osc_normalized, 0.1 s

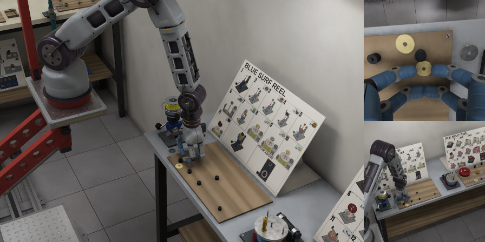R 550 -366 -2, 0 0 -100, 5 100 0, 19, tips 18 -18 131, 18 17 131, -18 5 130, -18 -7 130. Base. Camera -119 -1538 1105, 39 72 -58, 88 -47 1

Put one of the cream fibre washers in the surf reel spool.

[0.000, -0.001, 0.036, -0.001, 0.001, -0.007, 0.93, 0.000, 0.000, 0.000, 0.000, 0.000, 0.000, 0.000, 0.000, 0.000, 0.000, 0.000, 0.000, 0.000, 0.000, 0.000]
